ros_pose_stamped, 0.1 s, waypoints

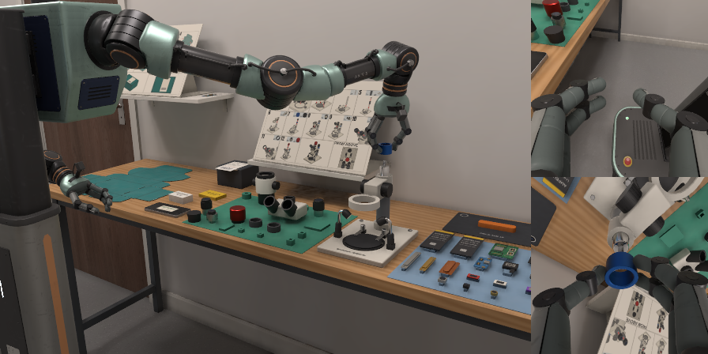R 522 -664 246, 20 16 -97, -62 79 0, 28, tips 0 -22 145, 12 23 146, -12 23 147. L 217 91 66, 0 -88 -47, -100 0 0, 30, tips 0 24 145, 12 -23 146, -12 -23 146. Base. Camera -756 -1019 532, 84 47 -27, 48 -87 -3
right_pose: {position: {x: 0.5224, y: -0.6638, z: 0.2464}, orientation: {x: -0.324, y: 0.938, z: 0.042, w: 0.120}}
right_gripper: {position: 0.0277}
right_thumb: {thumb_x: 0.0000, thumb_y: -0.0222, thumb_z: 0.1453}
right_index: {index_x: 0.0115, index_y: 0.0226, index_z: 0.1462}
right_middle: {middle_x: -0.0115, middle_y: 0.0227, middle_z: 0.1465}
left_pose: {position: {x: 0.2167, y: 0.0912, z: 0.0665}, orientation: {x: 0.607, y: -0.606, z: 0.365, w: 0.363}}
left_gripper: {position: 0.0297}
left_thumb: {thumb_x: 0.0000, thumb_y: 0.0239, thumb_z: 0.1452}
left_index: {index_x: 0.0115, index_y: -0.0229, index_z: 0.1465}
left_middle: {middle_x: -0.0115, middle_y: -0.0229, middle_z: 0.1465}
base: {forward: 0.0000, left: 0.0000, turn_left: 0.000}

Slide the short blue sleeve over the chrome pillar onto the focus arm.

right_pose: {position: {x: 0.5220, y: -0.6629, z: 0.2219}, orientation: {x: -0.319, y: 0.939, z: 0.043, w: 0.124}}
right_gripper: {position: 0.0137}
right_thumb: {thumb_x: 0.0000, thumb_y: -0.0060, thumb_z: 0.1395}
right_index: {index_x: 0.0115, index_y: 0.0111, index_z: 0.1426}
right_middle: {middle_x: -0.0115, middle_y: 0.0095, middle_z: 0.1425}
left_pose: {position: {x: 0.2167, y: 0.0912, z: 0.0665}, orientation: {x: 0.608, y: -0.606, z: 0.364, w: 0.361}}
left_gripper: {position: 0.0287}
left_thumb: {thumb_x: 0.0000, thumb_y: 0.0237, thumb_z: 0.1451}
left_index: {index_x: 0.0115, index_y: -0.0226, index_z: 0.1465}
left_middle: {middle_x: -0.0115, middle_y: -0.0226, middle_z: 0.1465}
